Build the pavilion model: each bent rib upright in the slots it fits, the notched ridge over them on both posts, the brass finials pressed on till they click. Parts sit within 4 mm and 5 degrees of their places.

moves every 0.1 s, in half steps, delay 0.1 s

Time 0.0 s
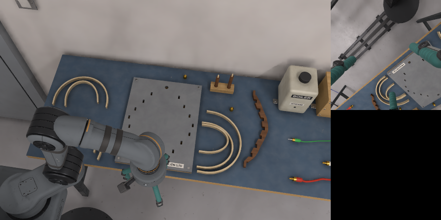C562 R489773324500600500401500516128e432687335

hold
B500496500
B500484500
B500469500
B500455500
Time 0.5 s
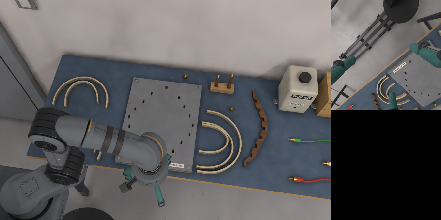C562 R492773324501600500401501516128e434687335

B500447500
B500442500
B500443500
B500449500
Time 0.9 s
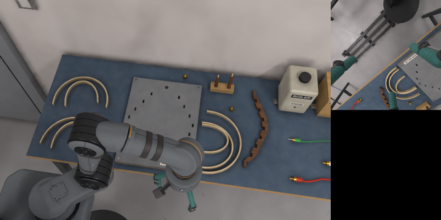C562 R516773320500600500401500516128e456687331

B500460500
B500473500
B500487500
hold
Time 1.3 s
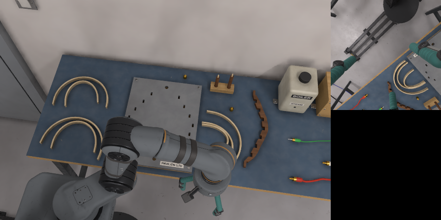C562 R533774317500600500401500516128e475687328

hold
hold
hold
hold
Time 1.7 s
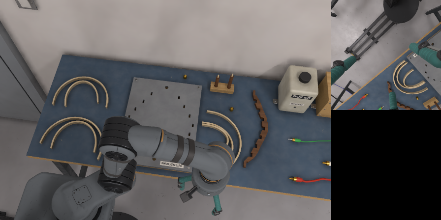C562 R531773317500600500401500516128e475687328

hold
hold
R504504507500510500460
R511510514500520503460
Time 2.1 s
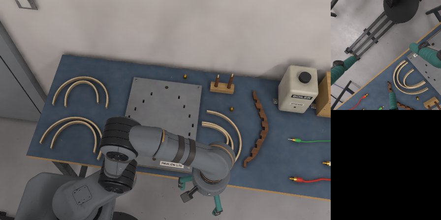C562 R532773318500600500401500517128e475687328

R515516522500528503460
R516518526499534501460
R515520527499538501460
R514520529499538501460
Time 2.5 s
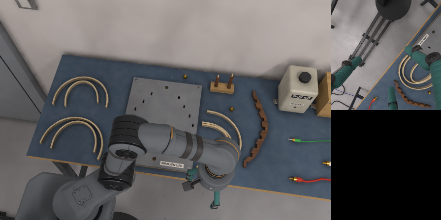C562 R535777322498600499408499539104e479688330

R515520527500538500460
R516520526500538500460
R515520527499538501460
R515520527499536501460
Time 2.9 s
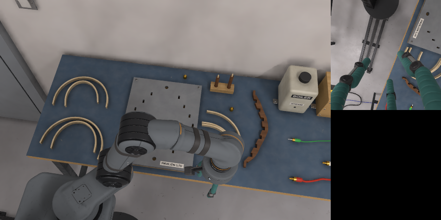C562 R538781328496600500424498564068e484690333

R514520529499536501465
R515520527500538500500
R514520526500538500500
R512520527499536501500
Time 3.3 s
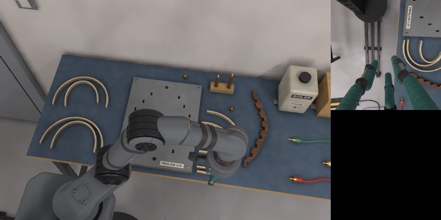C562 R541785334495600500442498581036e489692336

R512520527497538500500
R514520529497538500500
R512520527497538500500
R514522526499536499500
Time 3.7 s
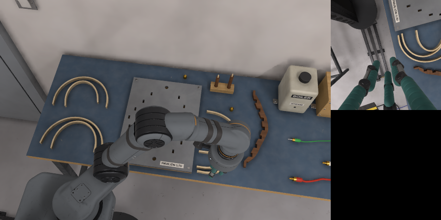C562 R544790340494600499471499596029e493695339

R514522526499536499500
R512520527499538501500
R512520527497538500500
R512522527499538499500
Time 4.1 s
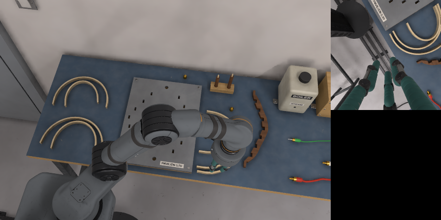C562 R547795346493600499500501600028e498699343

R512522527499538499500
R514520526497536500500
R512522527497536500500
R512522527499538499500
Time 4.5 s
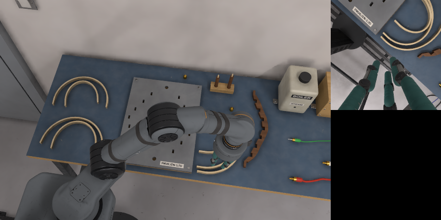C562 R550800352492600499528503596029e501703346

R511522526499538499500
R511522526499538499500
R512522524497538497500
R514522526497538497500
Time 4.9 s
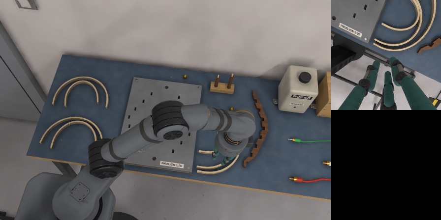C562 R552805358493600500554504584029e504707350

R512522527497536500500
R511522526497536500500
R511522526499538499500
R511522526499538499500
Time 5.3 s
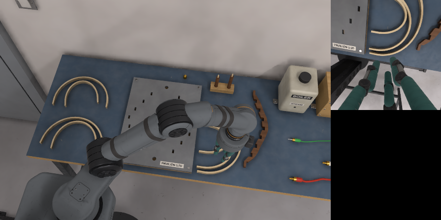C562 R555810363493600499576506565029e507712354

R511522526497538497500
R511522526497538497500
R511522526499536499500
R511524526499536499500
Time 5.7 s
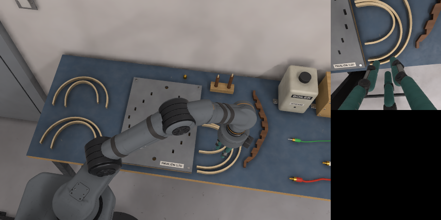C562 R557815369494600499591506540029e509717357

R509524524499538496500
R509524524499538496500
R511522523497538497500
R511524523499538499500
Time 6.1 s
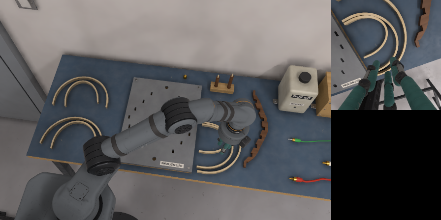C562 R560820374495600500599505512029e511722361

R512524524500536497500
R511524526499536496500
R508524523499538496500
R509526521500538497500
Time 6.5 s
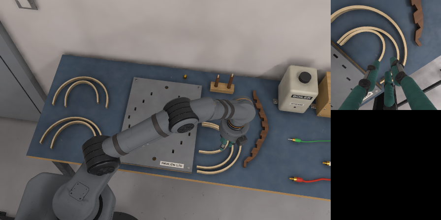C562 R562825380496600500599503484029e512728364

R511526520500538497500
R509526519499536499500
R504516513499522499500
hold
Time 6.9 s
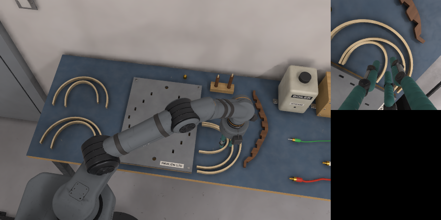C562 R564831384497600500591502458028e514734367

hold
hold
R504512507501516499500
R508526514500532497500
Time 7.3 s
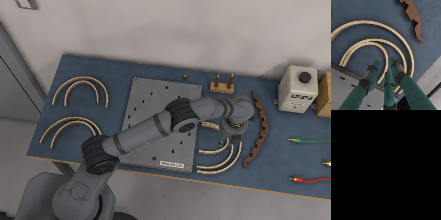C562 R564831384498600500590502457029e513735367

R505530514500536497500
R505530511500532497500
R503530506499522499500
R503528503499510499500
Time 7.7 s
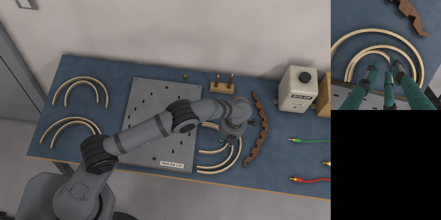C562 R565838387500600500576500435029e514740369

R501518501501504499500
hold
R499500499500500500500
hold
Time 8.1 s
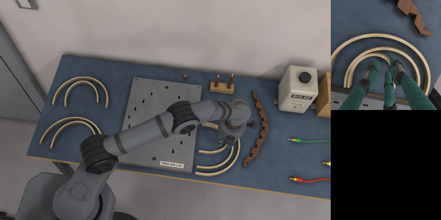C562 R565841387500600500574500432029e514743370

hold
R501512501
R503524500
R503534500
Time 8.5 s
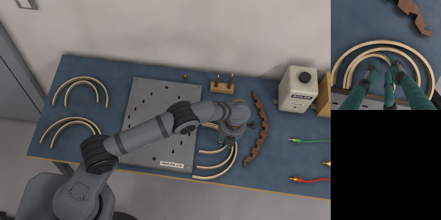C562 R565842387500600500574500432029e514744370

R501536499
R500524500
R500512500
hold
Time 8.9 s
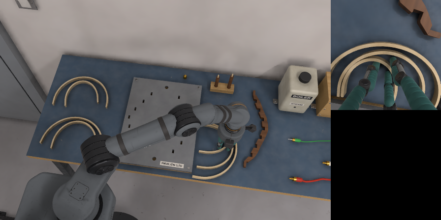C562 R566849387500600500574500432028e516749370

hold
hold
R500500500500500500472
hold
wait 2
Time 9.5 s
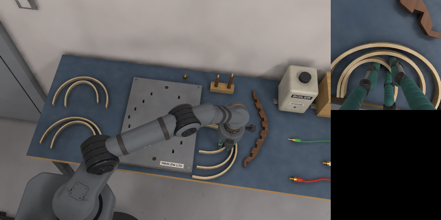C562 R566849387500600500574500432024e516749370

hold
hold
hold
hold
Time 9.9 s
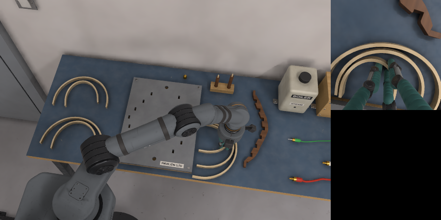C562 R566849387500600500574500432016e516749370

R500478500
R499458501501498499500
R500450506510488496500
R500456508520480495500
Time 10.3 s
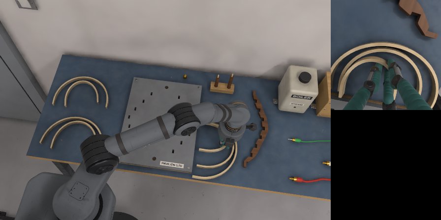C562 R566844387501600501574500433016e515745370

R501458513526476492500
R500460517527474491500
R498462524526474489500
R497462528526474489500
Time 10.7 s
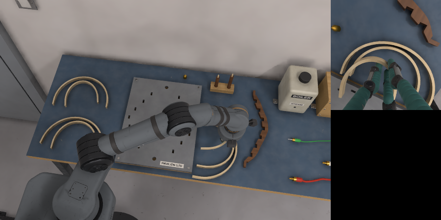C562 R566836389505599516583505445016e511736365

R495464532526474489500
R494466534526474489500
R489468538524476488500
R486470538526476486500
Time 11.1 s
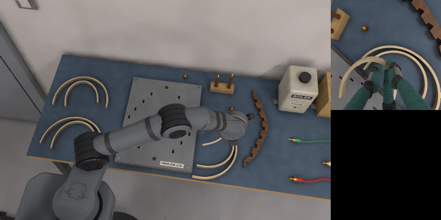C562 R565828396508593535593505464016e507731361

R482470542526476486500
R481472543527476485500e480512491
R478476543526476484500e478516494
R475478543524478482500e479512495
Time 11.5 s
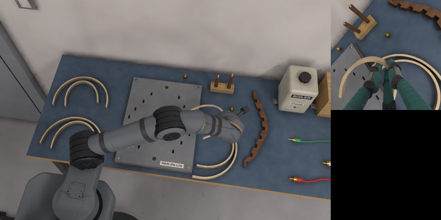C562 R561821406510582556599499484016e503731359

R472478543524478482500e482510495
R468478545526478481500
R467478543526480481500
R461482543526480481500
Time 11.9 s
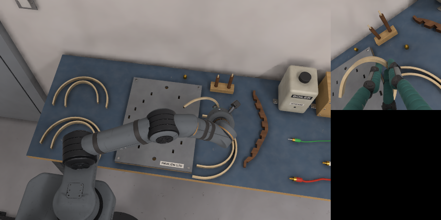C562 R555816415510569571599487499016e498733358

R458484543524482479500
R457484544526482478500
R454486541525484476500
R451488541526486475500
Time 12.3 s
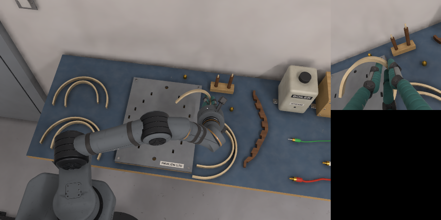C562 R546812425509553584595470509016e493737358

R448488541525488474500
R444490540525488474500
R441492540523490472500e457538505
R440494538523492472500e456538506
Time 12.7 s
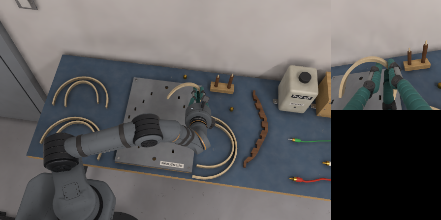C562 R537810433509537592588453510016e486743359

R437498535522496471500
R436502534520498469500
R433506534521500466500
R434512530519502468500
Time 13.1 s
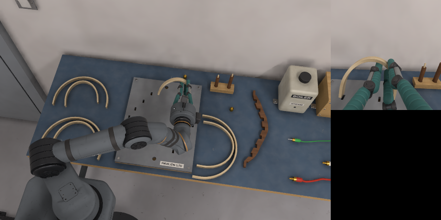C562 R523809441511519598575434505016e476751360

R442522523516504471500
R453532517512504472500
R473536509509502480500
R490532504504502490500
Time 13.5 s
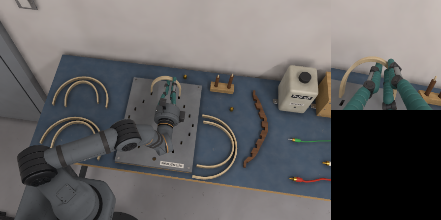C562 R509813447516502599554416493016e467762363

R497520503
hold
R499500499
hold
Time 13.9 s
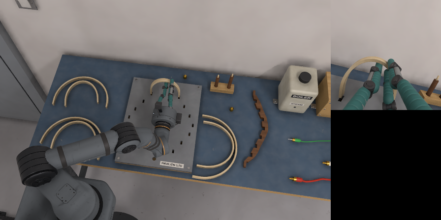C562 R507818448517499599551414491016e466768364

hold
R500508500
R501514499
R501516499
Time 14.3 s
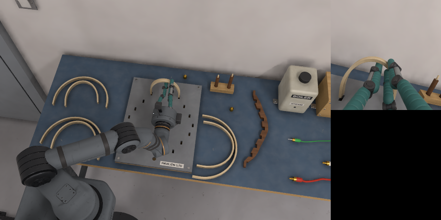C562 R507818447517500599551414491016e466769364

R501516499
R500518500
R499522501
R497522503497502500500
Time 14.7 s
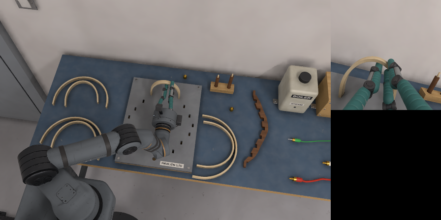C562 R508821447517499599551415490016e467772364

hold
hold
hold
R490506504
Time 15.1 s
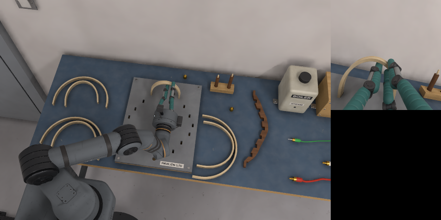C562 R509822447518498598553416489016e467773364

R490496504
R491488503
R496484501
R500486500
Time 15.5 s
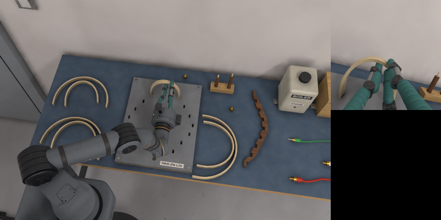C562 R507820447518500598551415491016e466770364

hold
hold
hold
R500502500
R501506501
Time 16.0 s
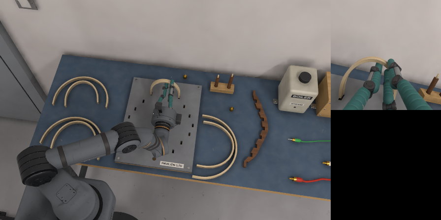C562 R508819447517500598551415491016e466769364

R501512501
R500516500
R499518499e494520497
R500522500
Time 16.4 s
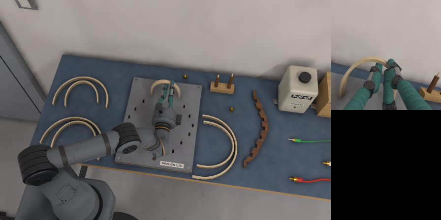C562 R508821448517499598551415490016e466771364

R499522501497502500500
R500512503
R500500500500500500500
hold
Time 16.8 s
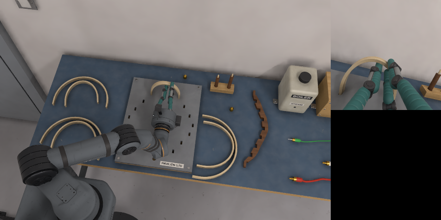C562 R508824448518500598551414491016e466773364

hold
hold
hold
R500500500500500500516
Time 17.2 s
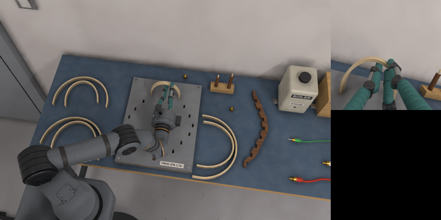C562 R508824448518499598551415490016e466774364

hold
hold
hold
hold
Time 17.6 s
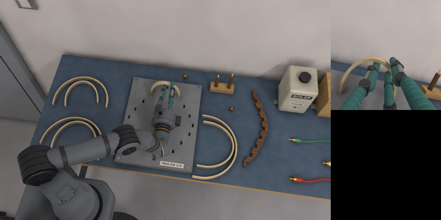C562 R508824448518500598551415490031e466774364

hold
R499500493
R495500480
R494500464
R494500453
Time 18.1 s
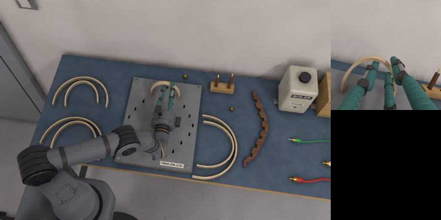C562 R507824446518500598551415490032e466773363

R483500456492496500491e512470472
R465498464480488500500e523426481
R448494478469482499500
R438494490466480499500
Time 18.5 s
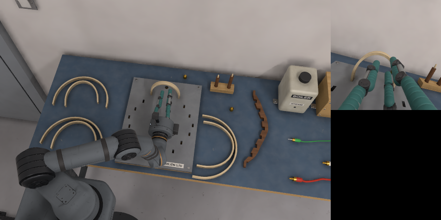C562 R503824436515507599551414498026e468765357

R429494498466478496500e505400520
R426492504468478495500
R431494508468476495500
R425492508468474495500
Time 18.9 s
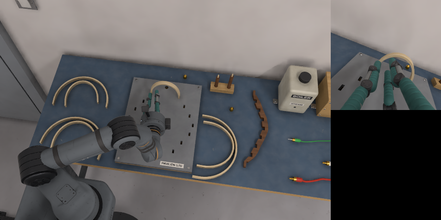C562 R489822435502531595548416526023e467744359

R424490504469474494500
R423492507470474492500
R425494508472474494500
R422494508473474492500
